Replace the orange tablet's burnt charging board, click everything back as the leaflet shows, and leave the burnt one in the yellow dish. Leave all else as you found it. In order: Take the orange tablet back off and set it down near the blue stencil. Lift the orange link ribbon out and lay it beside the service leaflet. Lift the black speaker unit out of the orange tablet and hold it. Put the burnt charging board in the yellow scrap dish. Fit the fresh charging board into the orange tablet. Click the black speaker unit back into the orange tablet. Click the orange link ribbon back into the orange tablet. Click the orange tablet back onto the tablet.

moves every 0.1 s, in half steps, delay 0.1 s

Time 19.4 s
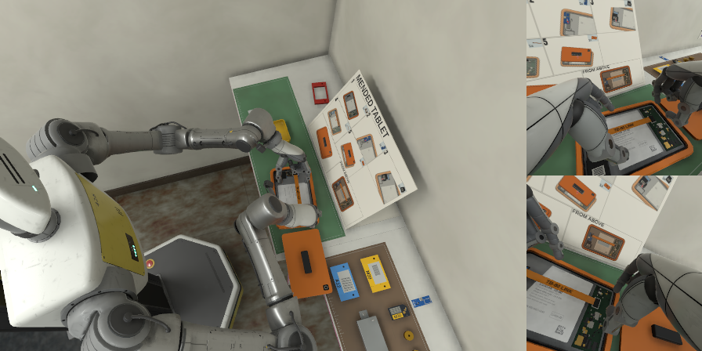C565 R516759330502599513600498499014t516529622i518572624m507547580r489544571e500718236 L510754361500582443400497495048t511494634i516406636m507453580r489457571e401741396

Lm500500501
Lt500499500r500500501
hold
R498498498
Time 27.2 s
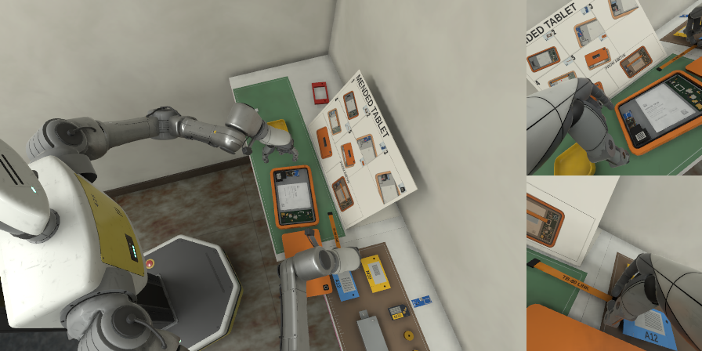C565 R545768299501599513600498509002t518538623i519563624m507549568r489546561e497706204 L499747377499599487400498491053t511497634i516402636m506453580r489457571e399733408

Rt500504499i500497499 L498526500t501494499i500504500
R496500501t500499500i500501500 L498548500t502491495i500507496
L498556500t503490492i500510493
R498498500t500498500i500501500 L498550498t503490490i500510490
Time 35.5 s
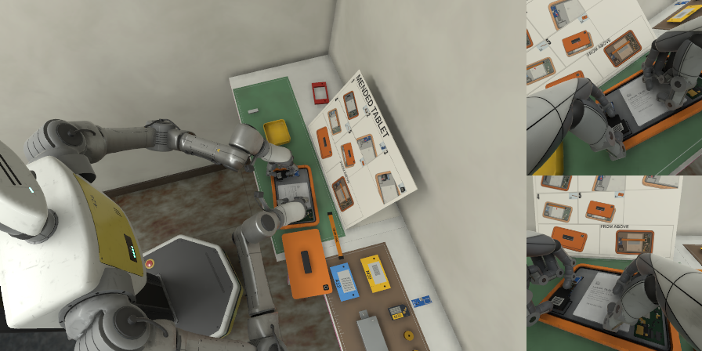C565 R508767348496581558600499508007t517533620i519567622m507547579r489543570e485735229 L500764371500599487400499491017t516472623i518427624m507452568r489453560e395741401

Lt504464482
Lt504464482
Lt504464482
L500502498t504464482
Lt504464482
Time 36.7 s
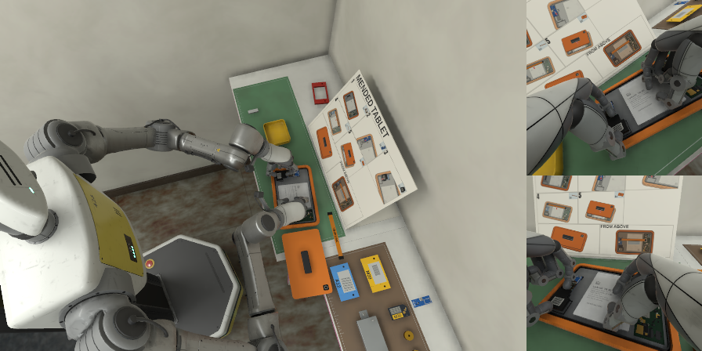C565 R508767348496582558600500508006t517534621i519567623m507547579r489543570e485735229 L500764371500599486400498492017t516472623i518427624m507452568r489453560e394741401

R504454530478500494500r500500502e541468563 L473466579491490498500t502480492i504520490
R506474544468500494500e540466590 L466480598487488498500t502482493i504519491
R510488549464500495500t500499500e534466599 L465488605487488496500t501483494i502517492
R510496549464500495500e526466603 L465490605487488496500t501484495
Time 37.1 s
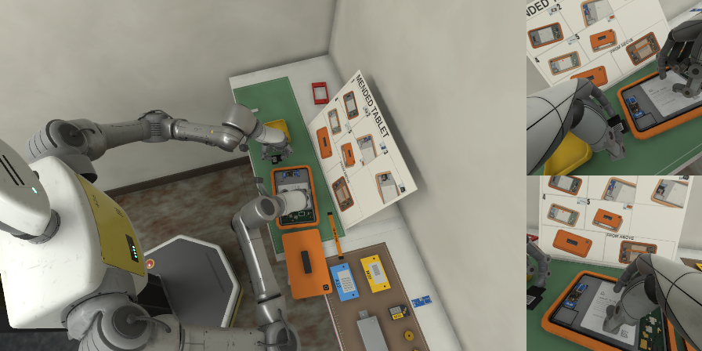C565 R509760352498587549600498508013t516530622i518572624m507547580r489543571e492729241 L496757384502598481401499486017t516472623i518427624m507451567r489453560e387738409

R511498547464500495500e518466602 L467492602487488496500t501485495i502516493r500500501
R510496541469502496500e510466594 L467494602487488496500t501485495i503515493
R507498535473502495500 L467498602487488496500t501485495
R505498524481500496500 L465502601487488496500t501486496
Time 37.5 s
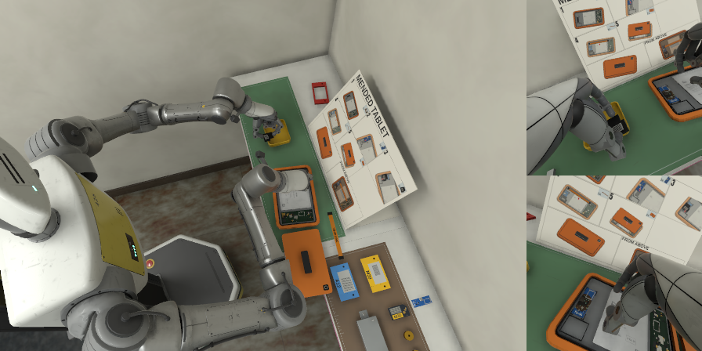C565 R512760363501597522600497508014t516529622i518572624m507547580r489543572e496722261 L488755409507595470403500477018t516473622i518427624m507451567r489453560e375734417

L467504600489488496500t501486496
L469502594489490498500t501486496i502515494
L474500578491490498500t501486496i502514494
L482500552t501486496
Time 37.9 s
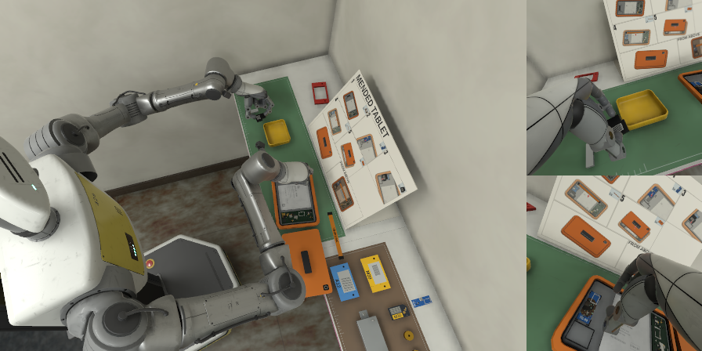C565 R512760366503599514600496509014t516529622i518572624m507547580r489543572e496720268 L481756430512592462405500469018t516473623i518427624m507451567r489453560e367729422

L490500522498496498500t501486496
Lt501486496
Lt501486496
Lt501486496
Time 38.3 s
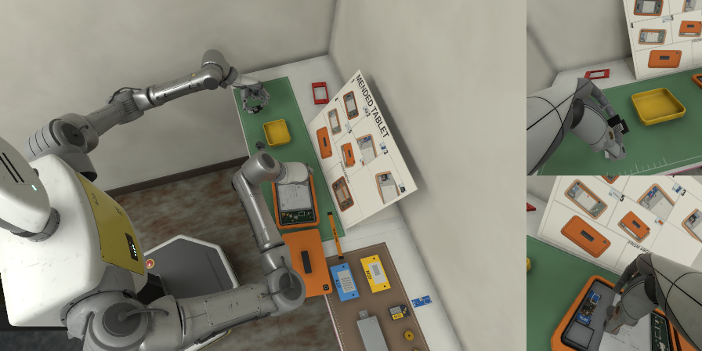C565 R512760366503599514600496509014t516529622i518572624m507547580r489543572e496720268 L479756438515590460406500465018t516473623i518427624m507451567r489453560e364728423

Lt501486496
Lt501486496
R499500496 L499496496t501486496
Lt501486496
Lt501486496
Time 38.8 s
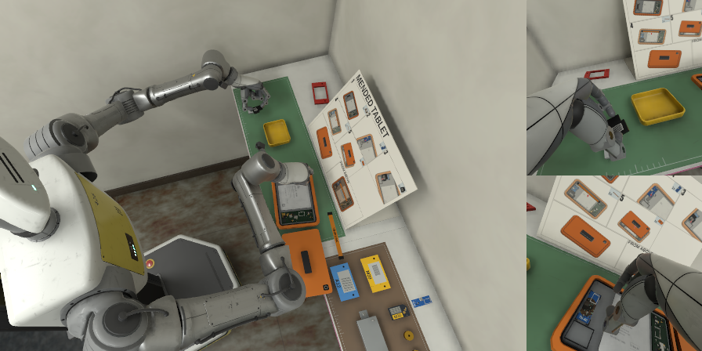C565 R513760366503599514600496508014t516529622i518572624m507547580r489543572e496720268 L479756437515590460406500465018t516473623i518427624m507451567r489453560e364728423

L499498496t501486496
Lt501486496
R498500500t500502500i500498500 Lt501486496
R498506511t500501500i500499500 Lt501486496
R500512522t500501500r500500499 Lt501486496
R499516527t500502500i500499500 Lt501486496
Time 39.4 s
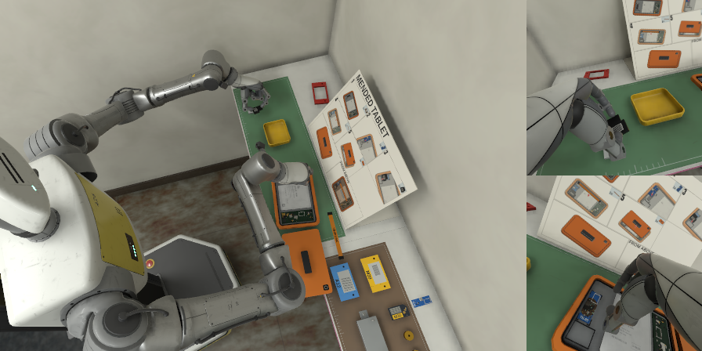C565 R512761367503599514600496508012t516530622i518571624m507547580r489543572e495720269 L479756437515590460406500465018t516473623i518427624m507451567r489453560e364728423

R498518523 Lt501486496
R498518511500500500500 Lt501486496
R500516502t500502500i500499500r500500501 Lt501486496
R501512496r500501500 Lt500486496
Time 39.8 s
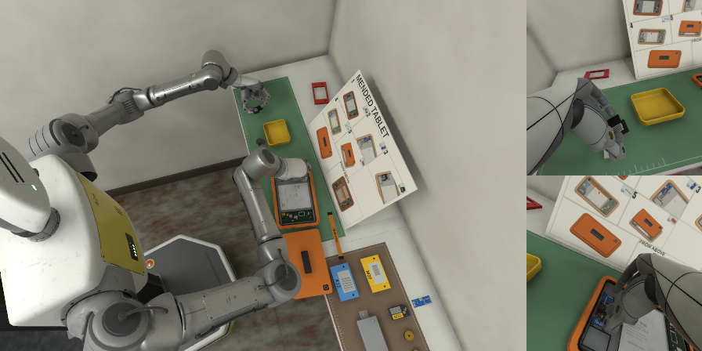C565 R512765372503599513600496509010t517532622i518570624m507547580r489543571e493721274 L479756437515590460406500465018t516473623i518427624m507451567r489453560e364728423

R499508496i500499500m500500499r500500499 Lt500486496
Rm499500501r501500500 Lt500486496
Ri500498500r500500501 Lt500486496
Rr500500501 Lt500486496
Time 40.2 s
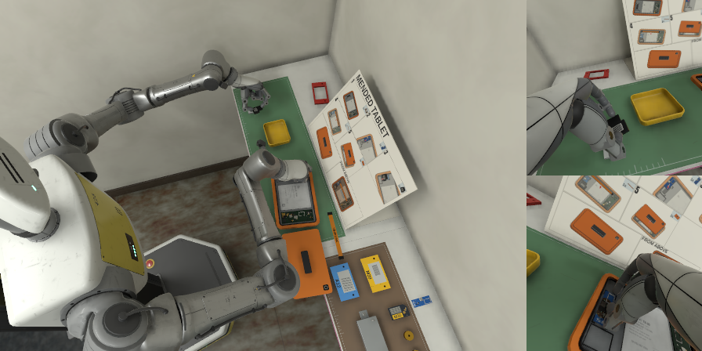C565 R513767372503599513600496508008t517533622i518570624m507546580r490543571e493722273 L479756437515590460406500465018t516473623i518427624m507451567r489453560e364728423

Ri500499500m500501500 Lt500486496
Rt500502500i500498500 Lt500486496
Rt501505500i501495500 Lt500486496
Lt500486496
Rt501505500i501495500 Lt500486496
Rt500501500i500499500 Lt500486496
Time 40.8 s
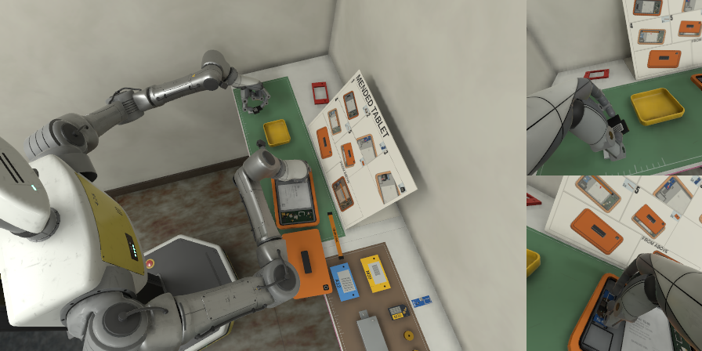C565 R513767372503599514600496508003t517537623i519566624m507547580r489544571e493722273 L479756437515590460406500465018t516473623i518428624m507451567r489453560e365728423

Rt500504498i500496498r500500499 Lt500486496
Rt500505498i500495497m500500497r500500497 Lt500486496
Rt501506498i501494497 Lt500486496
Rt501507498i501493497m500500496r500500497 Lt500486496
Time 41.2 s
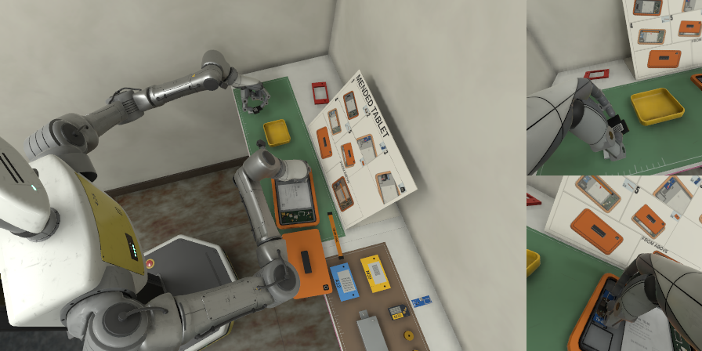C565 R513767372503599513600496509003t517537622i518565624m507547578r489544570e493722273 L479756437515590460406500465018t516473623i518428624m507451567r489453560e365728423

Rt501508498m500500497r500500497 Lt500486496
Rt501508497i501492497m500500497r500500497 Lt500486496
R498494498t501505498i501495498m500500497r500500497 Lt500486496
R497468505500498500500m500500497r500501497e512482508 Lt500486496
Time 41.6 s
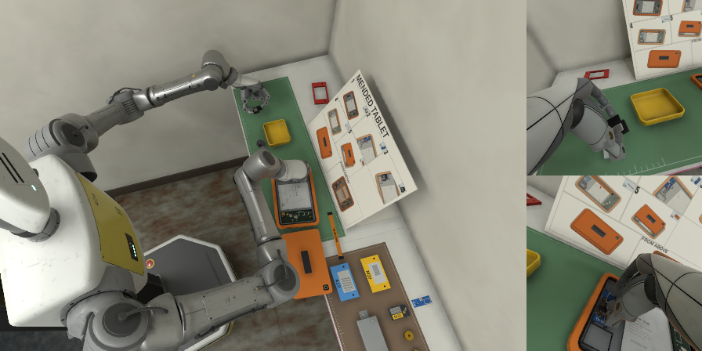C565 R513767372503599514600496509003t517537623i518566624m507547575r489544566e493722273 L479756437515590460406500465018t516473623i518428624m507451567r489453560e365728423

R494442513500492500500e519468515 Lt500486496
R492448530500480500500t500504499 Lt500486496
R485470548500468500500 Lt500486496
R482484556500464500500t501505499 Lt500486495
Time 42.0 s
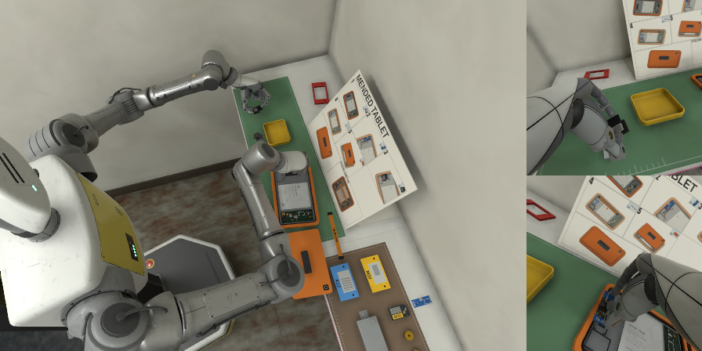C565 R511759375502599514599496516003t517537622i519566624m507547572r489545564e495717276 L479756437515590460406500465018t516473623i518428624m507451567r489453560e364728423

R482486556500464500500i501494497 Lt500486495
R483486558502462500500t501507497i501493497m500501499r500501499e505472527 Lt500486496
R481488559502462502500t501508497m500501498r500501498e504470530 Lt500486496
R482492556502462502500t501509497i501492497m500501497 Lt500486496
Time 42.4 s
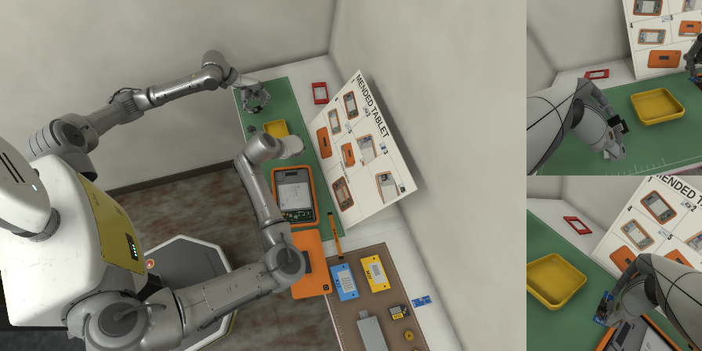C565 R508756388499599513591496542003t517537623i519565624m507547572r489545563e496711282 L479756437515590460406500465018t516473622i518427624m507451567r489453560e364728423

R482496556502462500500t501509497i502491496r500501498 Lt500486496
R480500557502462500500t501509497m500500498 Lt500486496
R481500559502464500500t501509497 Lt500486496
R483502558502464500500t501509497 Lt500486496
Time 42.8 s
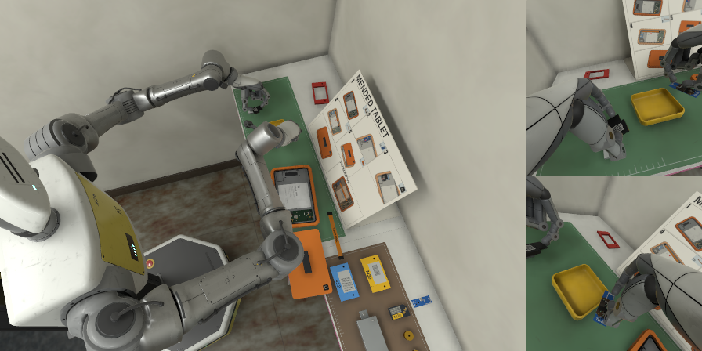C565 R503756402494599512573496568003t517537623i519566624m507548568r489546561e495706288 L479756437515590460406500465018t516473623i518428624m507451567r489453560e364728423

R482502556502464502500 Lt500486496
R483500548502468502500e486474542 Lt500486496
R487500537502474500500e486476535 Lt500486496
R494498520502486500500 Lt500486496
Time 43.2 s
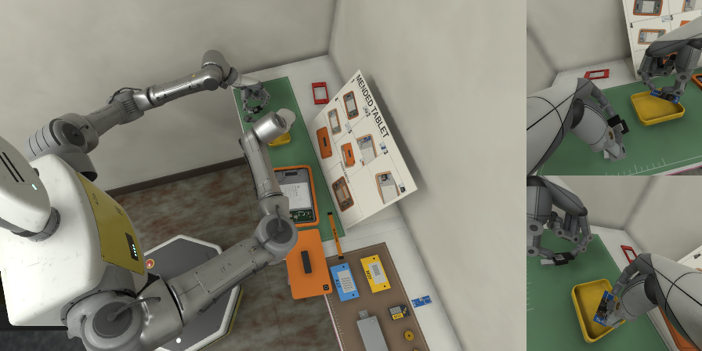C565 R499756414491599510554496584003t517538623i519566624m507548568r489546561e492701297 L479756437515590460406500465018t516473623i518428624m507451567r489453560e364728423

Lt500486496
Rt501507497i501492496 Lt500486496
Rt500505498i500494497 Lt500486496
R498500498t501504498i500495498m500500502r500499501 Lt500486496
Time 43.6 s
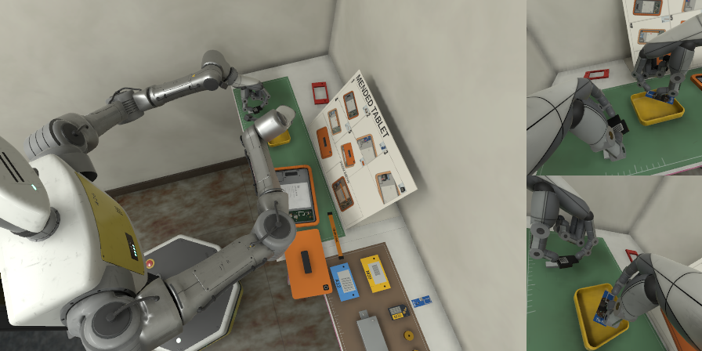C565 R499756416491599510551496586003t517537623i519566624m507548568r489546561e492700299 L479756437515590460406500465018t516473623i518428624m507451567r489453560e364728423

R498514498m500500503r500499502 Lt500486496
R498528498502500498500r500499503 Lt500486496
R498534498m500499502 Lt500486496
R499532496 Lt500486496
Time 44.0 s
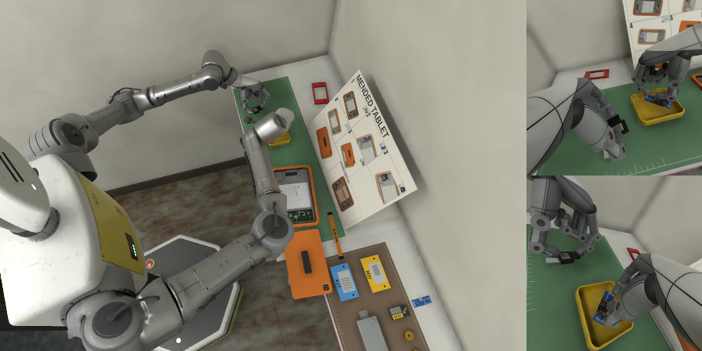C565 R499761416491599511551495586003t517537622i518566624m507548571r489545563e490702300 L479756437515590460406500465018t516473623i518428624m507451567r489453560e364728423

R499526496 Lt500486496
R498518498 Lt500486496
R497512496 Lt500486496
R499508496 Lt500486496
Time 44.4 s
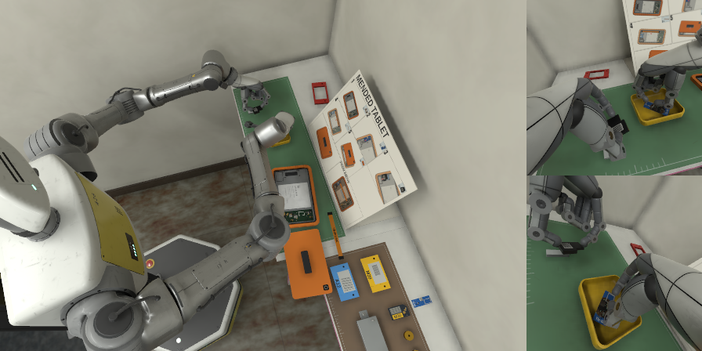C565 R499766417491599511551495586003t517537622i518566624m507547572r489545564e488705300 L479756437515590460406500465018t516473623i518428624m507451567r489453560e364728423

Lt500486496
Lt500486496
Lt500486496
Lt500486496
Rt500504499i500496499 Lt500486496
Rt500501500i500499500 Lt500486496
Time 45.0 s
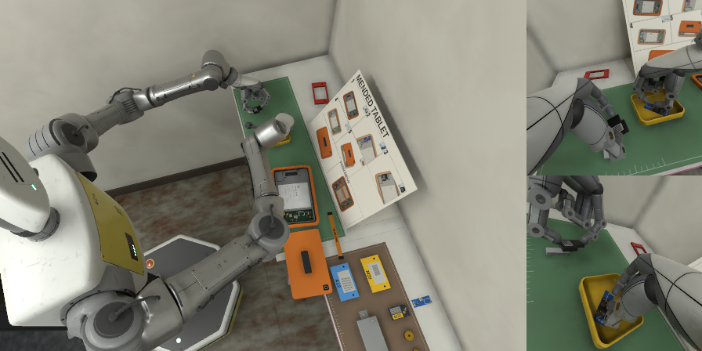C565 R499767416491599511551495586003t517537622i519565624m507547572r489545564e488706300 L479756437515590460406500465018t516473623i518428624m507451567r489453560e364728423

R499496496t500499500i500501500 Lt500486496
Lt500486496
R500488498t500498500i500502500 Lt500486496
R499460496500502500500t500497500i500503500m500500504r500499503 Lt500486496
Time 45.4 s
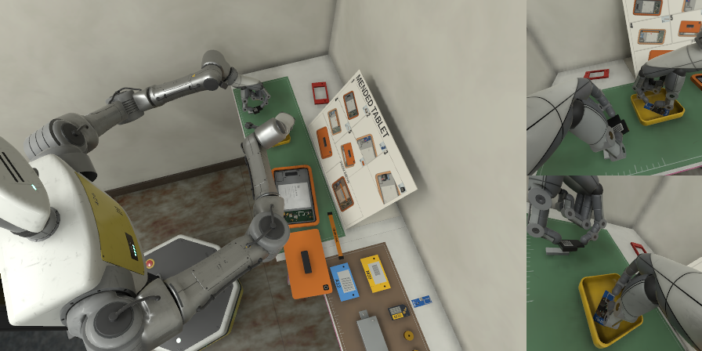C565 R499767416491599511551495586004t517536622i518566624m507547572r489545564e488706300 L479756437515590460406500465018t516473623i518428624m507451567r489453560e365728423

R501432485500504500500m500500506r500499505e527468491 Lt500486496
R511438451500514500500m500500506r500499505e541480459 Lt500486496
R520460415500526500500t500499500m500500505r500499504e544504432 Lt500486496
R524480393500532502500r500499503e537520419 Lt500486496
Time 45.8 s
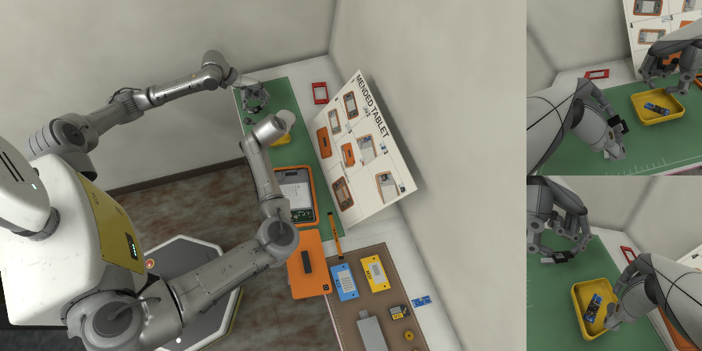C565 R500756410493599512558494582008t517534622i518569624m507547578r489544569e494702295 L479756437515590460406500465018t516473623i518428624m507451567r489453560e364728423

R527488389498534502500e529522419 Lt500486496
R528490391498536500500e524522422 Lt500486496
R526492391498536500500e520520423 Lt500486496
R528494391498534500500e516516424 Lt499486496
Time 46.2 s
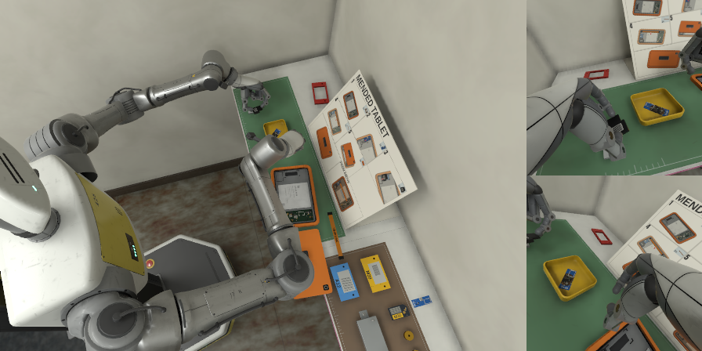C565 R507753387496599514577494564008t517533622i518569624m507547580r489543571e501707277 L479756437515590460406500465018t516473623i518428624m507451567r489453560e364728423

R530494392498530502500e513512422 Lt499486496
R534496393498522502500e513506418 Lt499486496
R541498394498516500500e511502412 Lt499486496
R544500394498512500500e509496411 Lt499486496
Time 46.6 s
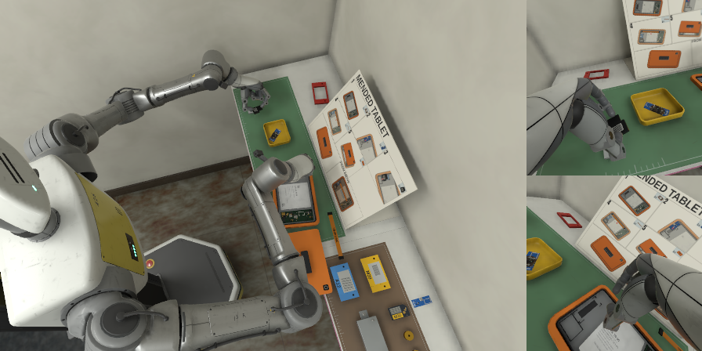C565 R513752368497599515587495549008t517533622i518569624m507547580r489543571e504710259 L479756437515590460406500465018t516473623i518428624m507451567r489453560e364728423

R543502394498510500500e507492409 Lt499486496
R543500396498510500500e503488410 Lt499486496
R543500396498512500500e497488411 Lt499486496
R543498398498512500500e493486412 Lt499486496
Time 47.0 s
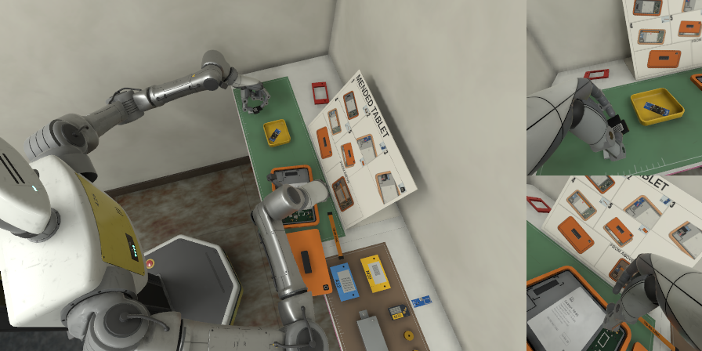C565 R524752343499599514591495541008t517533622i518569624m507547580r489543571e506708238 L479756437515590460406500465018t516473623i518428624m507451567r489453560e364728423

R543498398500510500500e491480412 Lt499486496
R543500398500510500500e489472412 Lt499486496
R543500398500510500500 Lt499486496
R541498398498510500500 Lt499486496
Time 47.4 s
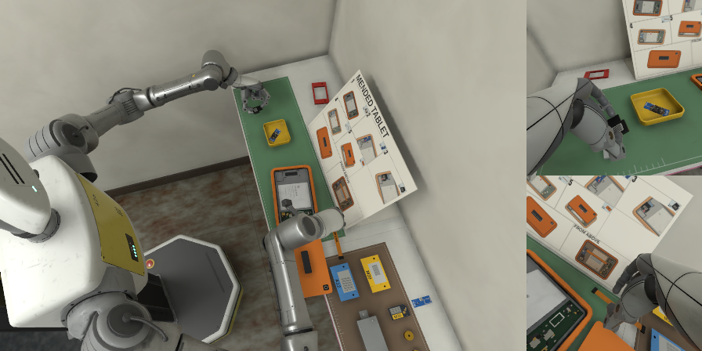C565 R534752321500599514594495533008t517533622i518569624m507547580r489543571e504704218 L479756437515590460406500465018t516473623i518428624m507451567r489453560e364728423

R541500398498512500500 Lt499486496
R550502403500510500500 Lt499486496
R560502409500508500500e482462440 Lt499486496
R572504419 Lt499486496
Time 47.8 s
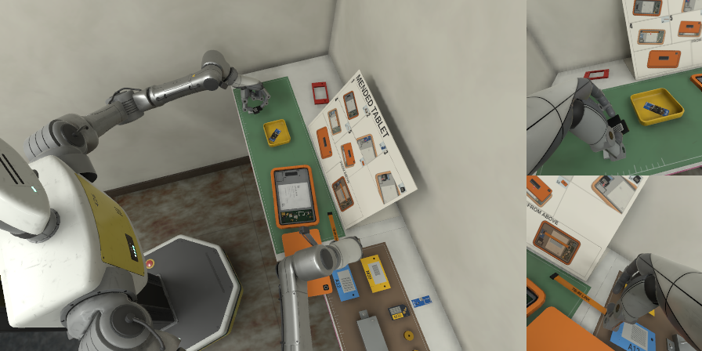C565 R545752300501599514596496526008t517533622i518569624m507547580r489543571e499698200 L479756437515590460406500465018t516473623i518428624m507451567r489453560e364728423

R582506429 Lt499486496
R585508435 Lt499486496
R587508436 Lt499486496
R587506436e504480497 Lt499486496
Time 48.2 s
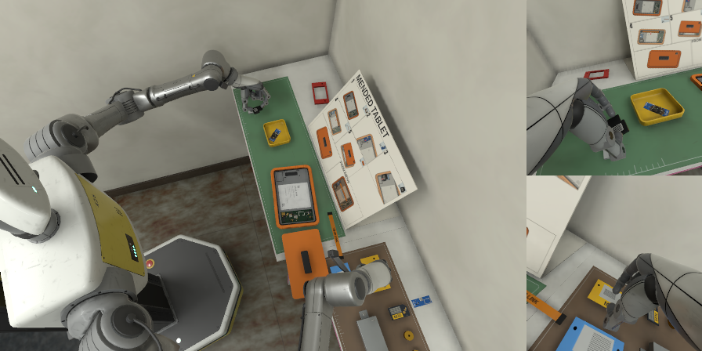C565 R560754286500599514597496525008t517533622i518569624m507547580r489543571e497691193 L479756437515590460406500465018t516473623i518428624m507451567r489453560e365728423

R587506434e507482503 Lt499486496
R585508435e510488510 Lt499486496
R585510437e514494518 Lt499486496
R586510440e517494525 Lt499486496
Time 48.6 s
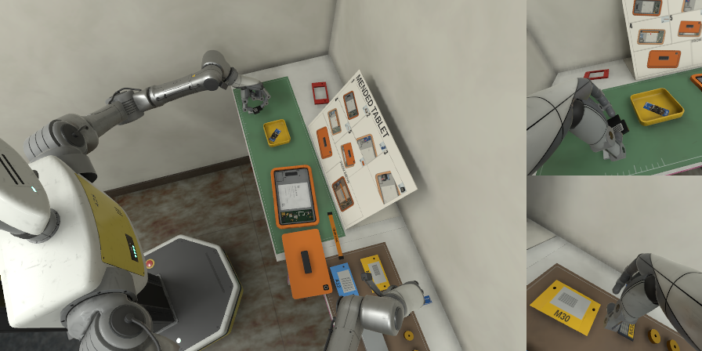C565 R582756271500599514597496525008t517533622i518569624m507547580r489543571e498687193 L479756437515591460406500465018t516473623i518428624m507451567r489453560e365728423

R581514446 Lt499486496
R567516458 Lt499486496
R550518474 Lt499486496
R524512489 Lt499486496
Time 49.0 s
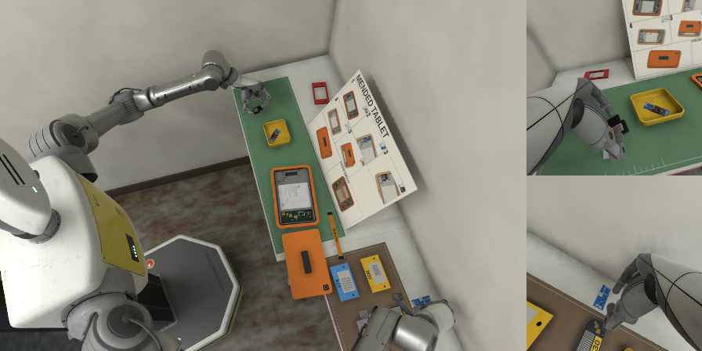C565 R599760260500599514597496525008t517533622i518569624m507547580r489543571e502686198 L479756437515591460406500465018t516473623i518428624m507451567r489453560e365728423

Lt499486496
Lt499486496
Lt499486496
Lt499486496
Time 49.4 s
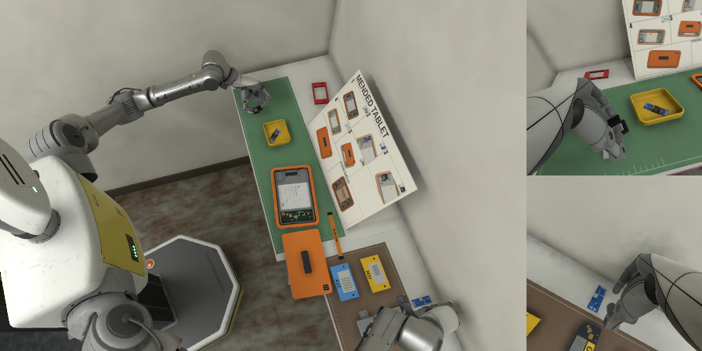C565 R601761259501599514597496525008t517533622i518569624m507547580r489543571e503687201 L479756437515591460406500465018t516473623i518428624m507451567r489453560e364728423

Lt499486496
R498500502 Lt499486496
R496498503 Lt499486496
R496498503 Lt499486496
Lt499486496
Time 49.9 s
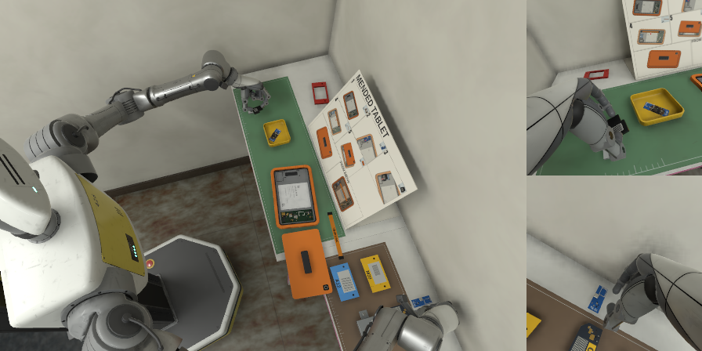C565 R601761260501599514597496525008t517533622i518569624m507547580r489543571e503687201 L479756437515591460406500465018t516473623i518428624m507451567r489453560e364728423

Lt499486496
Lt499486496
R498500509t500501499i500498499 Lt499486496
R498506523 Lt499486495
R500514533500502500500t500502500 Lt499486495
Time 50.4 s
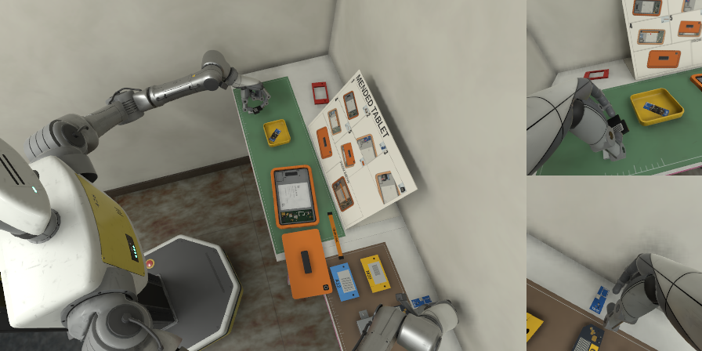C565 R601762261501599514597496525008t517533622i518569624m507547580r489543571e503688202 L479756437515591460406500465018t516473623i518428624m507451567r489453560e364728423

R501518535t500501500 Lt499486496
R501520524502502500500m500500499r500500499 Lt499486496
R498520511i500499500 Lt499486496
R498516502 Lt499486496
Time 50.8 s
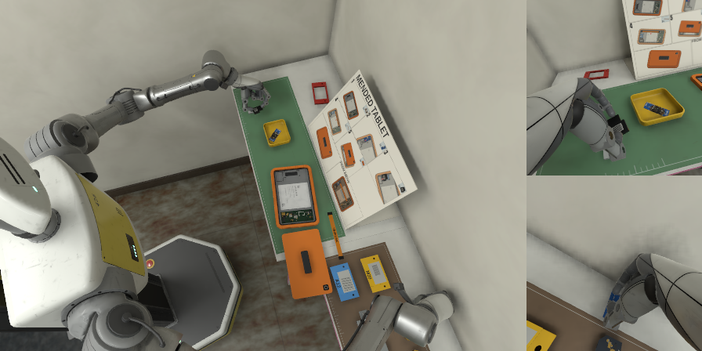C565 R601766267501599514597496524006t517535622i519568623m507547579r489543571e504692207 L479756437515590460406500465018t516473622i518428624m507451567r489453560e364728423

R498510500m500500499 Lt499486496
Lt499486496
R498500498m500500502r500500501 Lt499486496
Rm500500501 Lt499486496
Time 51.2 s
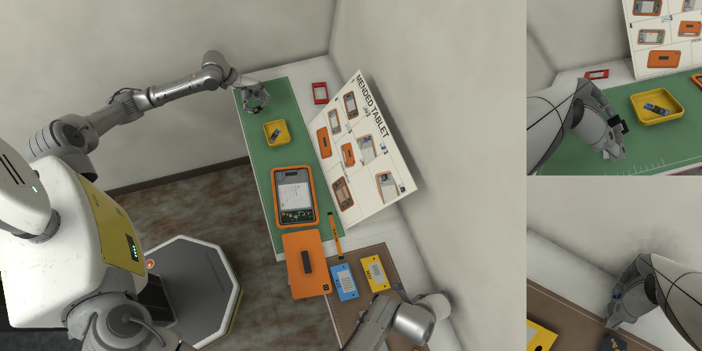C565 R601769267501599514597496524005t517535622i519567623m507547579r489543571e504694208 L479756437515590460406500465018t516473623i518428624m507451567r489453560e364728423

Rr500501500 Lt499486496
Rm500500499 Lt499486496
Rr500500499 Lt499486496
Rm500500499r500500499 Lt499486496
R498496498 Lt499486496
Lt499486496
R496496499 Lt499486496
Lt499486496
Lt499486496
Ri500499500m500500502r500500502 Lt499486496
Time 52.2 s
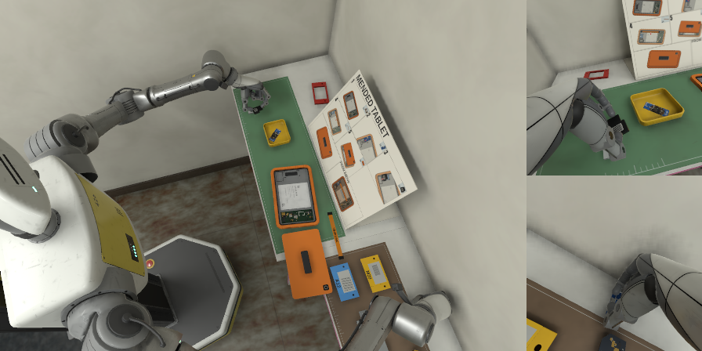C565 R601768267501599514597496524005t517535622i519567623m507547578r489544569e504694207 L479756437515590460406500465018t516473623i518428624m507451567r489453560e364728423

R498498500t500504500i500496500 Lt499486496
R498500500 Lt499486496
Ri500495500 Lt499486496
Rt501504500i501495500 Lt499486496
Rt501504500 Lt499486496
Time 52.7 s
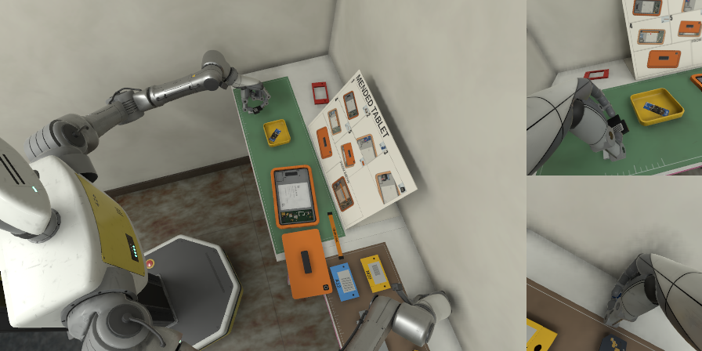C565 R601769267501599514597496524000t518538622i519563624m507547580r489544571e504694208 L479756437515590460406500465018t516473623i518428624m507451567r489453560e364728423

Rt501504500i501495500 Lt499486496
Rt500501500i500499500 Lt498486496
Rt500504498i500495497m500500499r500500499 Lt498486496
Rm500500497r500500497 Lt498486496
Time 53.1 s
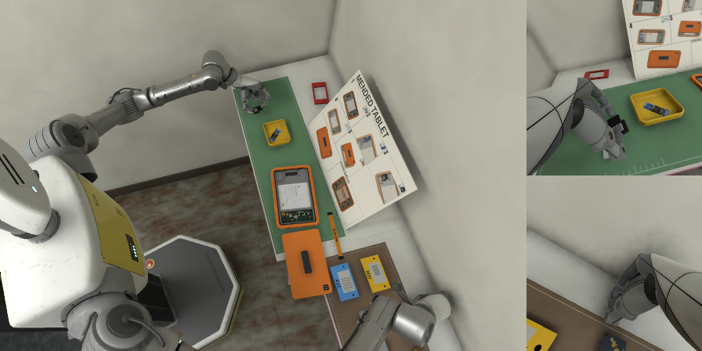C565 R601768267501599514597496524000t518540623i519560624m507547580r489544571e504694208 L479756437515590460406500465018t516473623i518428624m507451567r489453560e364728423

Rt501506498i501495498 Lt498486496
Ri501494498m500500497r500500497 Lt498486496
Rt501508498m500500497r500500497 Lt498486496
Rt501508497i501493497m500500497r500500497 Lt498486496
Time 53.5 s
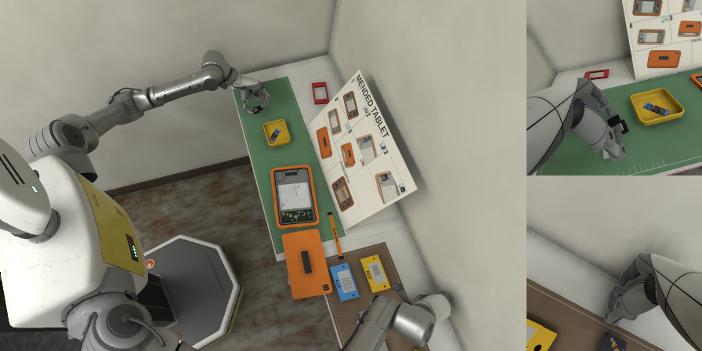C565 R601768267501599514597496524000t518540622i519559624m507547577r489544568e504694208 L479756437515590460406500465018t516473623i518428624m507451567r489453560e364728423

R498494500t501509496i501492496m500500497r500500497 Lt498486496
R496484501 Lt498486496
R484460503t501511496i502490495m500500497r500501498 Lt498486496
R465442511t501511496r500501498 Lt498486496
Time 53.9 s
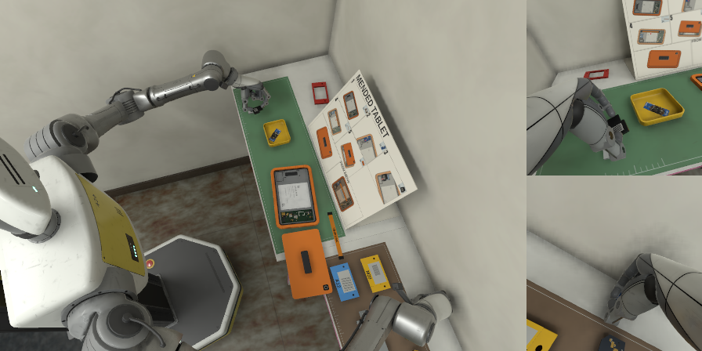C565 R601766267501599514597496524000t518541622i519559624m507547573r489544565e504693207 L479756437515590460406500465018t516473623i518428624m507451567r489453560e364728423

R436452527500502500500t501512495i502489494m500500497r500501498 Lt498486496
R413472543500504500500t501513495i502488494m500501498r500501498 Lt498486495
R402484552500504500500t501513495i502488493m500501498r500501498e485502474 Lt498486495
R400486554500504502500t501513495m500501498 Lt498486496
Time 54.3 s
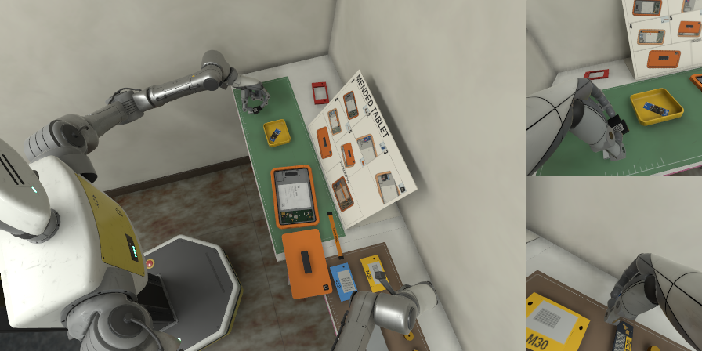C565 R589758273502599514597495522000t518541623i519560624m507547570r489545562e501690199 L479756437515590460406500465018t516473623i518428624m507451567r489453560e364728423

R400488552500504502500t501512495 Lt498486496
R400488552t501512494r500501499 Lt498486496
R398488552500502502500t501512494 Lt498486496
R399488554500504502500t501512494 Lt498486496
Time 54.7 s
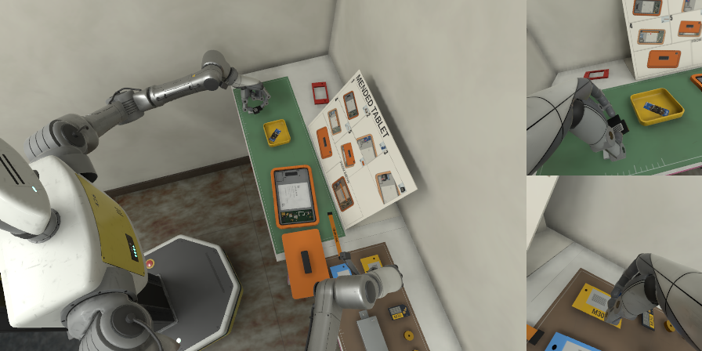C565 R565755285503599514598495519000t518541623i519560624m507548568r489546561e498692194 L479756437515590460406500465018t516473622i518428624m507451567r489453560e365728423

R403488558500504502500t501512495e506520521 Lt498486496
R409492567500504502500t501512495e514526538 Lt498486496
R422498580t501512495m500501499 Lt498486496
R437502594500502502500t501512495 Lt498486496
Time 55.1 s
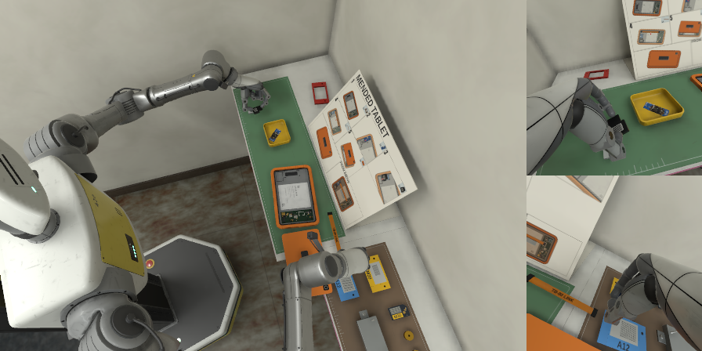C565 R546753298503599514599495516000t518541622i519560624m507548568r489547560e498697198 L479756437515590460406500465018t516473623i518428624m507451567r489453560e365728423

R446504598t501512495 Lt498486496
R450504601500502500500t501512495e521540600 Lt498486496
R452502601500502500500t501512495e518534604 Lt498486496
R450502599500502500500t501512495e513532608 Lt498486496
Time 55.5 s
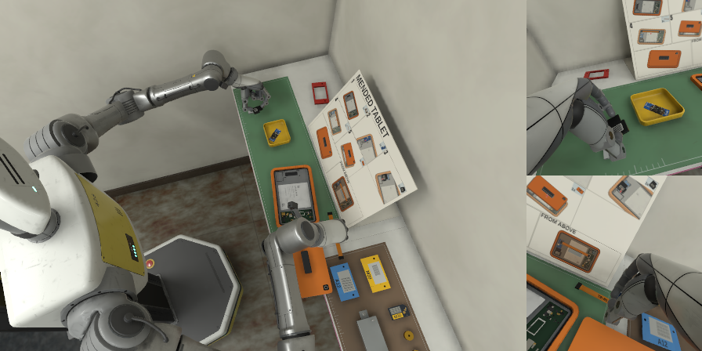C565 R534754319503599514599495514000t518541622i519560624m507549567r489547560e502707216 L479756437515591460406500465018t516473623i518428624m507451567r489453560e365728423

R452504599500502500500t501512495e507530609 Lt498486496
R452504599500502500500t501512495e501526610 L499496494500502500500t498486496
R452504599500502500500t501512495e495522611 L505496475502504502500t498486496
R452504599502504500500t501512495e489518610 L513496451504504501500t498486496
